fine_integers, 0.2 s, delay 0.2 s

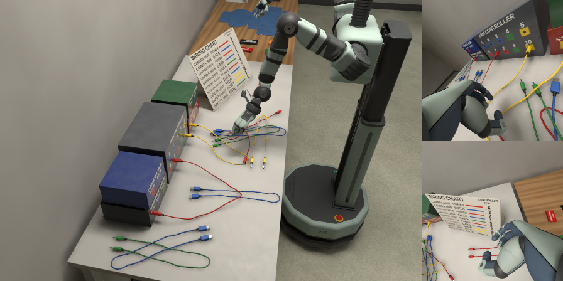R 480 -314 1157, -11 84 -53, 65 -35 -68, 14, tips 14 20 90, 14 58 91, 5 37 62, -8 34 56. L 490 338 890, 18 -8 -98, -46 -89 -1, 15, tips 14 -20 90, 14 -59 91, 6 -36 62, -8 -34 55. Base. Camera 339 1536 1867, 17 -74 -65, -98 -21 -1
47960,-31399,115662,-19896,-8037,-3016,1442,1368,2039,9028,1418,5824,9147,530,3658,6196,-830,3367,5588,49008,33840,88996,30013,-7265,3031,1455,1374,-2040,9035,1414,-5881,9125,565,-3630,6242,-821,-3382,5514,0,0,0

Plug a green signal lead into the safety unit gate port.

47973,-30810,115831,-19938,-8057,-2998,1438,1372,2032,9029,1400,5765,9168,557,3629,6263,-829,3367,5599,48993,34288,88814,29977,-7235,3040,1455,1380,-2047,9035,1368,-5963,9131,567,-3632,6179,-822,-3358,5511,2,-1670,-1
